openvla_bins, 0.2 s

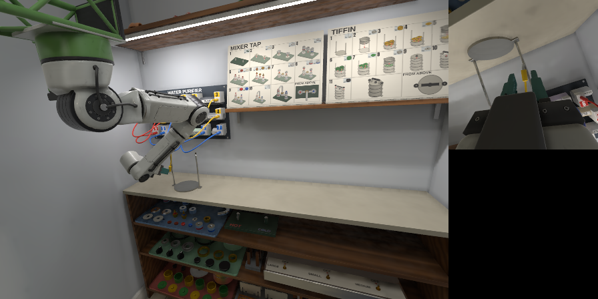R -315 109 1056, 31 25 92, -90 -23 37, 33. Base. Camera 476, -7 -96 -26

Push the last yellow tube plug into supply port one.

131 127 134 128 128 128 88 128 128 128
